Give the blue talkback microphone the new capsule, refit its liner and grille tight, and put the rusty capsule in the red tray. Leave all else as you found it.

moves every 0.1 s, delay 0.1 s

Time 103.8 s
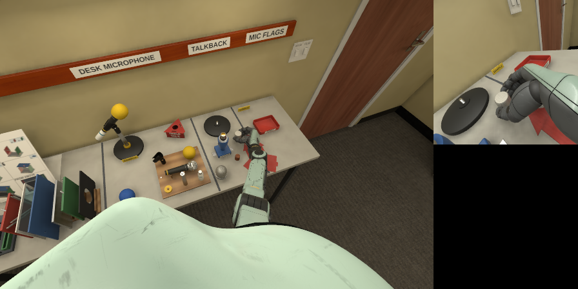C555 R532721420440557556568500574036t520527649i531583650m508583650r487548579e525650293 E546555

R500499500i499497500m500497500
R500492500m500497499r500500497
R500484499i500496499m500496499r500500497
R499475498i500496499r500500497
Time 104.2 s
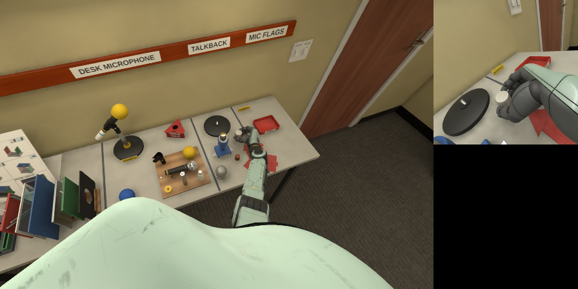C555 R532717419440557556568500574035t519528648i530583650m508583650r487549574e524651290 E546555

R498470497r500500497
R495465495
R492463492500500500500t501507499r500501498
R490461490
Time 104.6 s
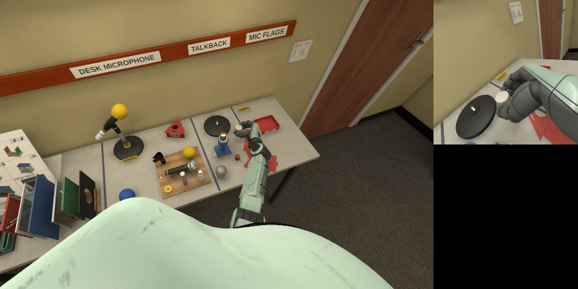C555 R530702417440558556568499573035t519528648i531583650m508583650r487549571e520656281 E546555

R487459486500500500500
R484458483r499502499
R480459480500499500500
R477463477499499500500
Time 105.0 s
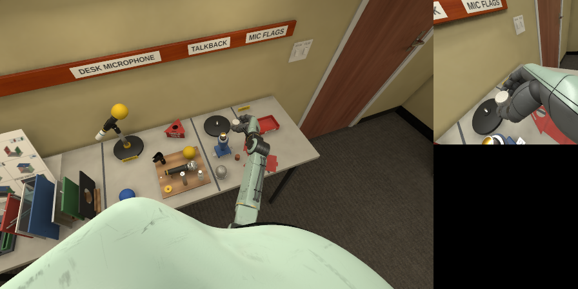C555 R523684410441559556568499573035t520528648i531583650m508583650r486551570e516660271 E546555

R475474474
R474487474500499500500
R477501477
R482511482
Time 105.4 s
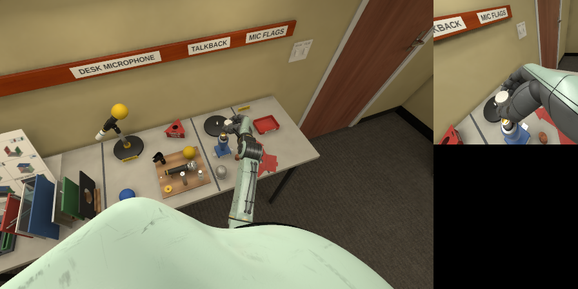C555 R514677400442559555568499573035t520528648i531583650m508583650r486551570e512663263 E546555

R490518491
R497519498
R499516500
R500510500
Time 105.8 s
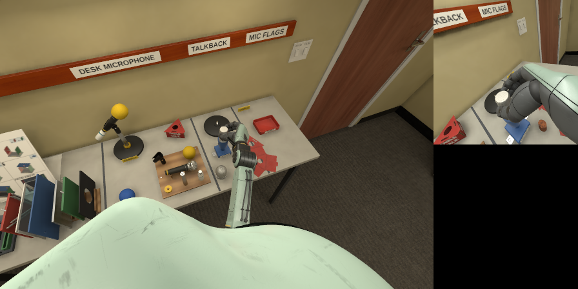C555 R510685396441559555568499573035t520528648i531583650m508583650r486551570e511664256 E546555

R500505500
hold
R500500500
hold
hold
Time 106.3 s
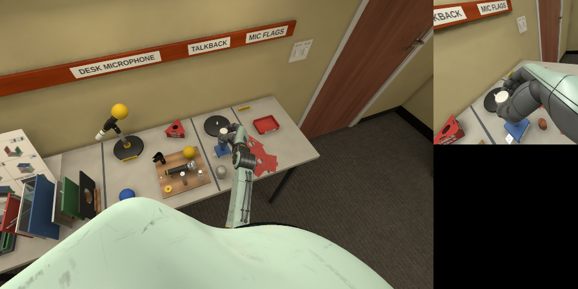C555 R510686396441559555568499574035t520528648i531583650m508583650r486551570e511664256 E546555

hold
R500502499
R499505499
R499506499
R500506499
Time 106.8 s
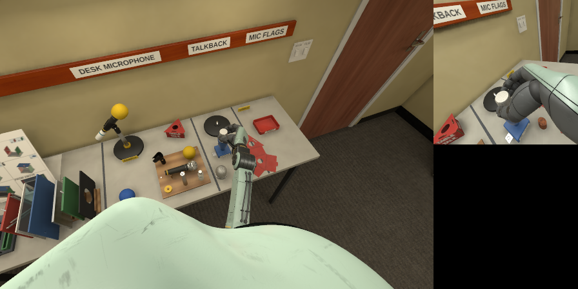C555 R509688396441559555568499574035t520528648i531583650m508583650r486551570e510664256 E546555

R500505500
R500504500
R500502500
R500501500
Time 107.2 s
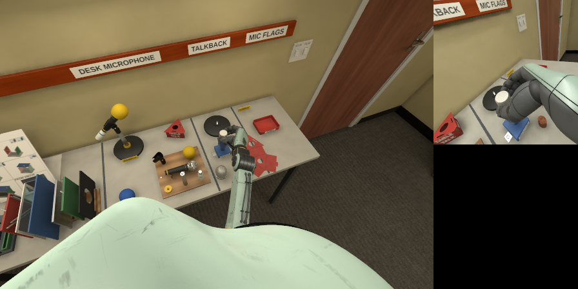C555 R509690396441559555568499574035t520528648i531583650m508583650r486551570e510664255 E546555

R500501500
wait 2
Rt501503500i500498500m500498500
R500500500500499500500t499500500i500499500m500499500
Rt500499500i500501500m500501500
R500500500500499500500
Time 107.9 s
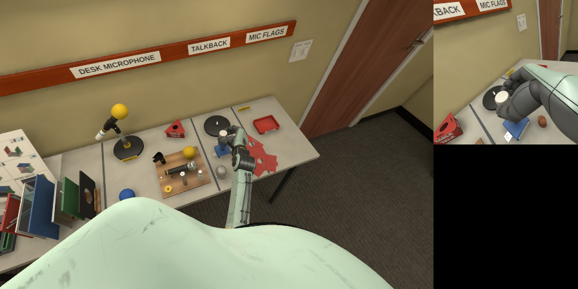C555 R509690396440559555567499574037t520527649i531583650m508583650r486551570e511664256 E546555

Rt500499500i500502500m500502500
R500499500t500499500m500502500
R500492500t500495500i500505500m500505500
R500484500499499499500t500492500i500508500m500509500r500498505
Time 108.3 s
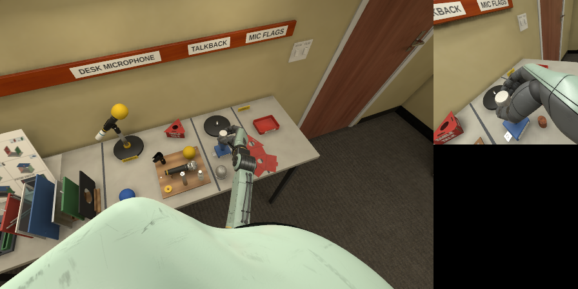C555 R509689396440559554567499575040t520526649i531585650m508585650r486551570e511664256 E546555

R500476498498495497500t500489500i500511500m500511500r500499506
R500472493496490495500t500489500i500511500m500511500r500499506
R499480481493483491500t500491500i500509500m500509500r501499505
R496491471491478487500t500495500r501499504
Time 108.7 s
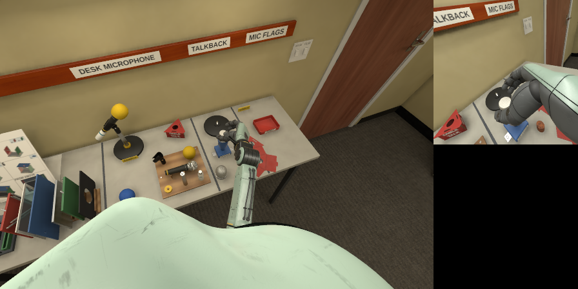C555 R509679393439565544558499581065t520514649i531598650m508598650r486550576e512663259 E546555

R495498468492476484500
R495502469493475483500
R495505472494475483500
R495508474496475483500
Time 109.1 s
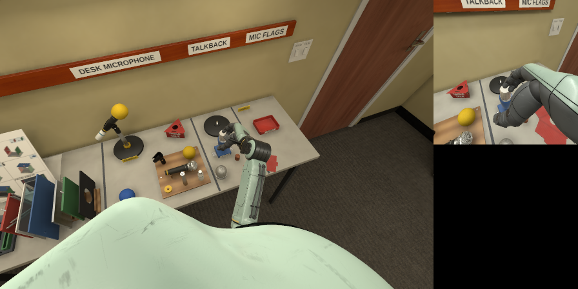C555 R507679378447583515526499597072t520511649i531601650m508602650r487549579e513663261 E546555

R495513476498474483500
R494518478499474483500
R494524482501475482500
R495528485502476483500
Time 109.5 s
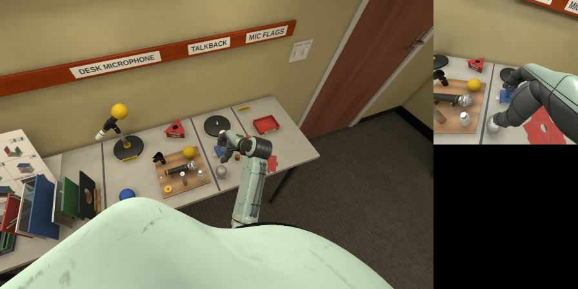C555 R506686367469595497487499599072t520511649i531601650m508602650r487549579e513663260 E546555

R496529489504478485500
R497530493505480487500
R498527496504485489500
R499522498504489492500
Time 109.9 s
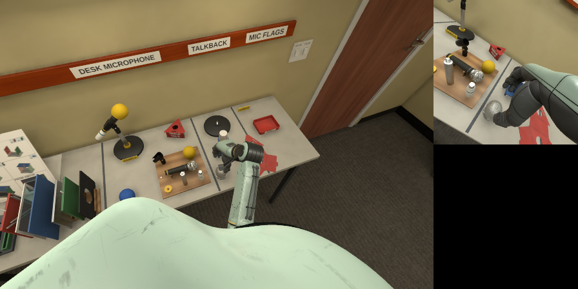C555 R505700363493600496456500590072t520511649i531601650m508602650r487549579e511664257 E546555

R499517498503492495500
R499512499502495497500
R500506500
hold
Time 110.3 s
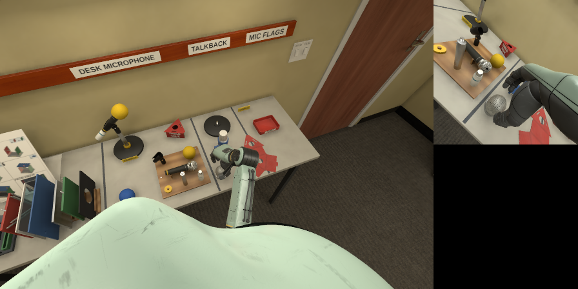C555 R505706362500600500447500585072t520511649i531601650m508602650r487549579e511664256 E546555

R500500500
hold
hold
R501508501
R501516502
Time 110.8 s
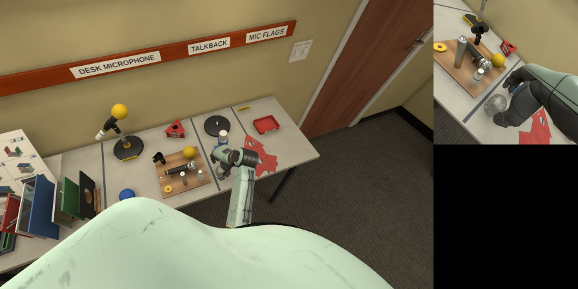C555 R505707362500600500446500584072t520511649i531601650m508602650r487549579e511664256 E546555

R501520502
R501522501
R500520500
R500516500
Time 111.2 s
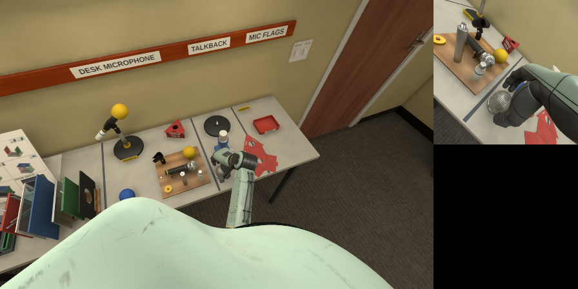C555 R506716363500600500446500584072t520511649i531601650m508602650r487549579e511664256 E546555

R500511500
R500507500
R500504500500500501500
hold
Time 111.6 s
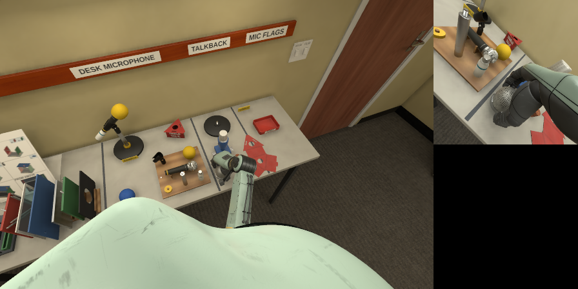C555 R506721363500600500446500584072t520511649i531601650m508602650r487549579e511664256 E546555

hold
hold
Rt500505500i500497500m500496500
Rt500506500i500495500m500495500
Rm500495500
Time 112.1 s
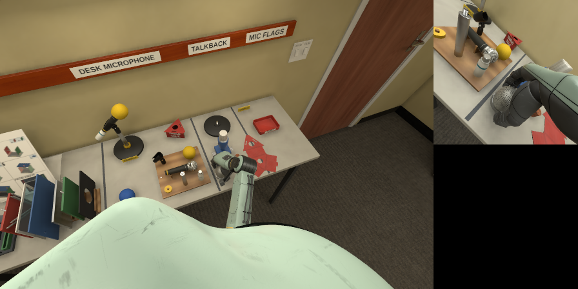C555 R506721363499600500446500584068t520513649i531600650m508600650r487549579e511664256 E546555

Rt500504500i500495500m500495500
Rt500504500i500495500m500495500
Ri500495500m500494500
Rt500504500i500494500m500494500
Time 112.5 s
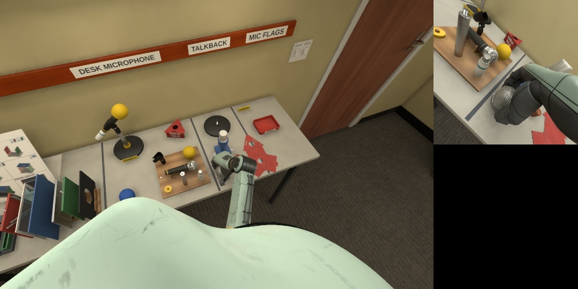C555 R506721363499600500446500584055t520519649i531592650m508592650r487549579e511664256 E546555

Rt500504500i500494500m500494500
Rt500504500i500498500m500494500
Rt500501500i499498500m500499500
Rt501511498i499494498m500496498r500500499
Rt501522496i499489498m500491497r500500496
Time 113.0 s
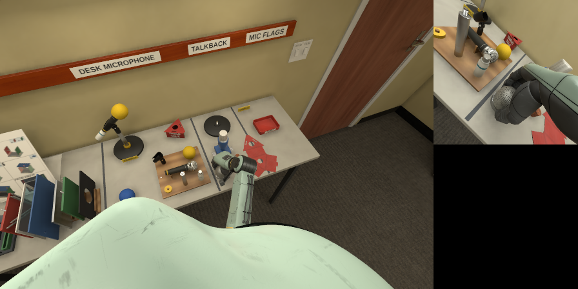C555 R506721363499600500446500584051t520519649i531589650m508588651r487549579e511664256 E546555

Rt502530494i499485497m499487496
Rt502528494r500500496
R500496500t502529494i498484497m500486496r500500497
R500489500m500486496r500500497
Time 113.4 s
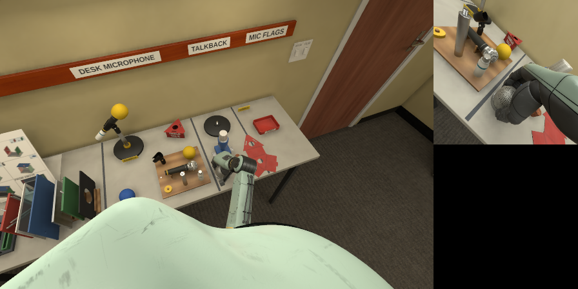C555 R506721363499600500446500584047t519522649i531588650m507587650r487549575e511664256 E546555

R500480501r500500497
R500473503t503529493r500501497
R500466508
R501460515r500501497
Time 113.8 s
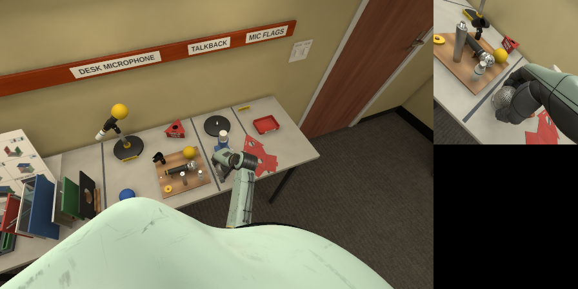C555 R506713364500600500446500584047t519521649i531588650m508587650r487549571e511664256 E546555

R501457520500495500500
R501456522500487500500
R502460521499480500500r499502499
R502466520499474500500
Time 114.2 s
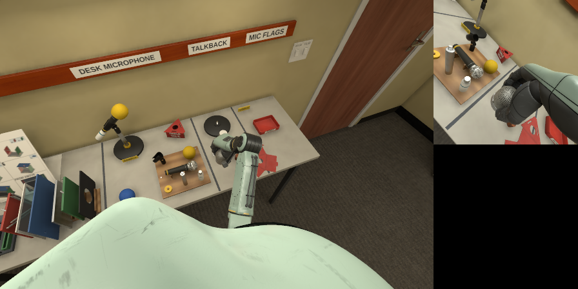C555 R506694372500600501439499579047t519522649i531588650m508587650r487550568e513661269 E546555

R501472519500471500500
R501475519500470500500
R501478520499470500500
R502481523499471500500
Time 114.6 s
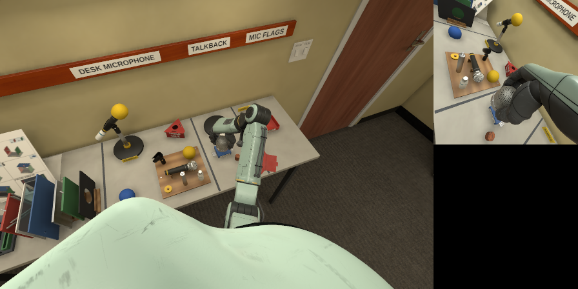C555 R507681380500600500411500546047t519522649i531588650m508587650r486552568e519651291 E546555

R502486525500473500500
R502490525500477500500
R501494522500481500500
R501501518500485500500
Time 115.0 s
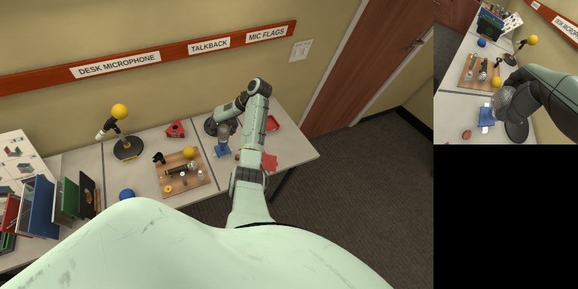C555 R508674392500600500400500502047t519522649i531588650m508587650r486552568e522631315 E546555

R501507513501489500500
R500508507501493500500
R500507502500496500500
R501505500
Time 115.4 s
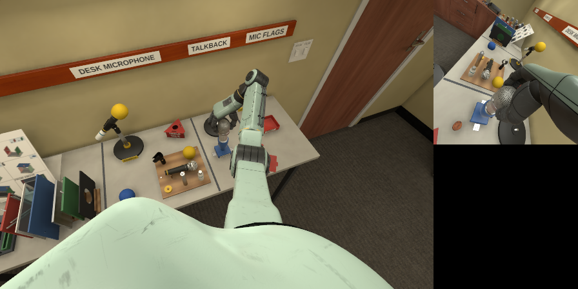C555 R508677397500600500401500487047t519522649i531588650m508587650r486552568e523624321 E546555

hold
hold
R500500499
R500504500501499500500
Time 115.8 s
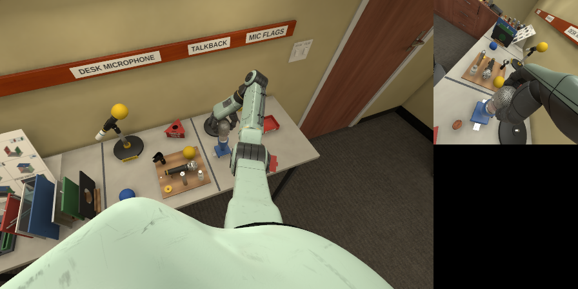C555 R508678397500600500401500486047t519522649i531588650m508587650r486552568e523624322 E546555

R500508501501497500500
R500510501500497500500
R500512500500497500500
R500513500500497500500
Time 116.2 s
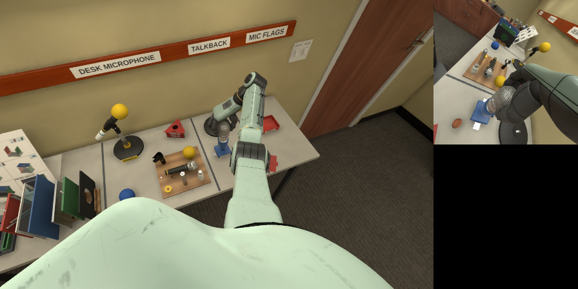C555 R508682397500600500402500482047t519522649i531588650m508587650r486552568e523622323 E546555

R500513500500497500500
R500512500500497500500
R500510499500497499500
R500508500500497499500
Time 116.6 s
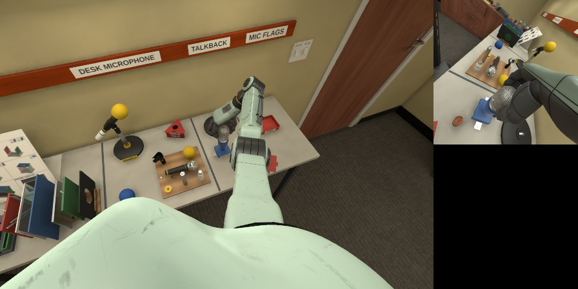C555 R508687397500600500402500478047t519522649i531588650m508587650r486552568e523620325 E546555

R500507500500497500500
R500505500
R500505500
R500504500
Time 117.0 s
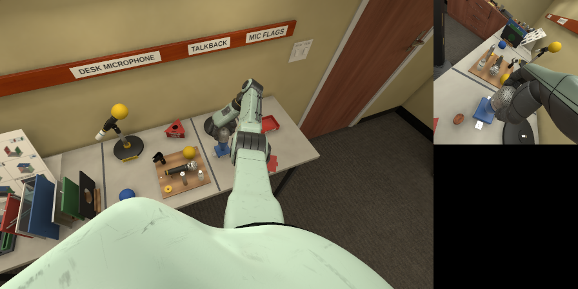C555 R508691397501600500403500474047t519522649i531588650m508587650r486552568e522616327 E546555

R500503500500501500500
R501502500500508500500
R501502499501516500500
R501502499501520500500
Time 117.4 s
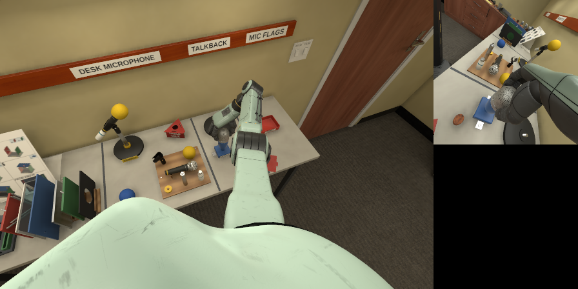C555 R508692397500600500402500479047t519522649i531588650m508587650r486552568e523618326 E546555

R500502499500520500500
R500502499500520500500
R500502499500524500500
R500502499500530500500
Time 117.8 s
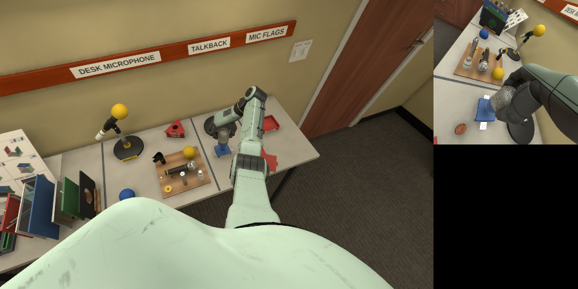C555 R508692397500600500401500514047t519522649i531588650m508587650r486552568e522635312 E546555

R500502499500533500500
R500502499500535500500t505529494
R500502499500536500500
R500502499501537500500
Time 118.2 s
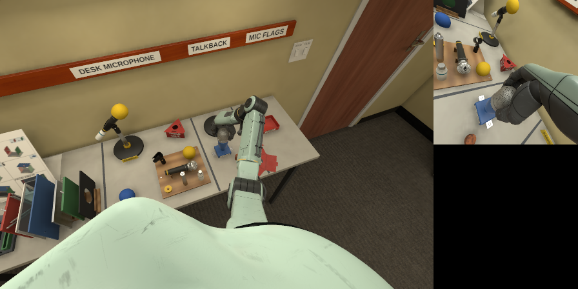C555 R508692398500600500416500555047t519522649i531588650m508587650r486552568e520645302 E546555

R499502498501536499500
R499502498500534500500
R499502499500534500500
R499502499500534500500
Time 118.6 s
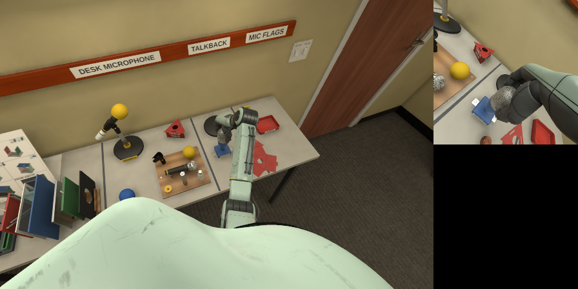C555 R508692398500600500457500590047t520522649i531588650m508587650r486552568e515653289 E546555

R499502499501533500500
R499502499500532499500
R498502499500532499500
R498502499500533500500
